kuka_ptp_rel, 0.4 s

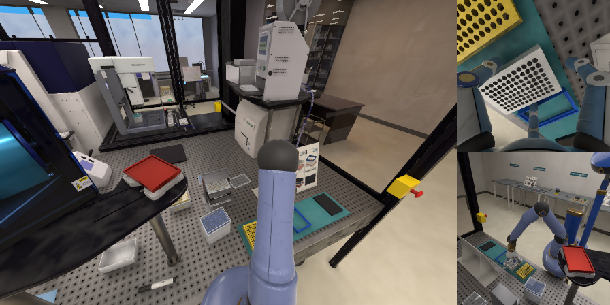R joints 24 33 -24 122 33 29 -12, 349 -274 35, 7 -1 -100, 47 -88 4, 113, tips 0 -64 147, 56 32 147, -56 32 147. Torso joints 582. Base. Camera 22 117 765, 76 -31 -57, -38 -92 0

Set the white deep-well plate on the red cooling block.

PTP_REL {A1 0.36, A2 0.34, A3 0.41, A4 0.12, A5 0.38, A6 -0.49, A7 -0.41}
GRIP(108.5)
SET_thumb({thumb_x 0.0, thumb_y 3.6, thumb_z 0.7})
SET_index({index_x -3.1, index_y -1.3, index_z -0.5})
SET_middle({middle_x 2.4, middle_y -0.9, middle_z -0.7})
